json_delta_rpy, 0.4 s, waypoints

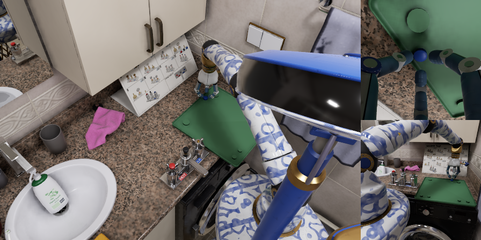R 680 41 40, 0 0 -100, -92 40 0, 26, tips 0 -21 147, 18 11 146, -18 10 147. Base. Camera -260 428 1071, 61 -17 -77, -26 -97 1

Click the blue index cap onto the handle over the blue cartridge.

{"arm": {"position": {"x": -0.2, "y": 0.1, "z": -19.7}, "rotation": {"roll": 0.0, "pitch": -0.2, "yaw": 0.0}, "grip": 0.19, "thumb": {"thumb_x": 0.0, "thumb_y": -0.2, "thumb_z": 0.1}, "index": {"index_x": 0.3, "index_y": 0.1, "index_z": 0.1}, "middle": {"middle_x": -0.3, "middle_y": 0.1, "middle_z": 0.1}}}
